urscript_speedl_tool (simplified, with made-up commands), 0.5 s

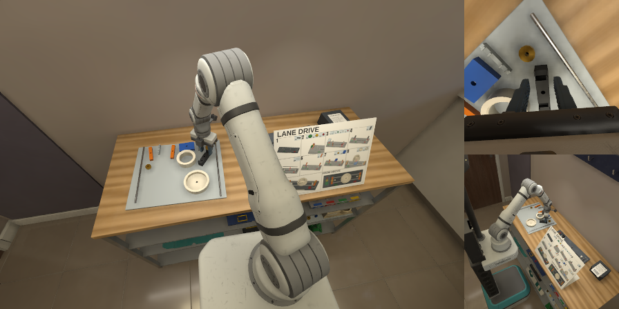R -125 711 587, 0 100 0, 90 0 -43, 37. Base. Head -9 52. Camera 763, 0 78 62, 100 0 0

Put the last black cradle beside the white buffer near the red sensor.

speedl(in_tool([0.000, 0.000, 0.037, 0.00, 0.00, 0.00]), a=5)
rq_move(169)
set_base([0.000, 0.000, 0.000])
set_head([0.00, 0.00])
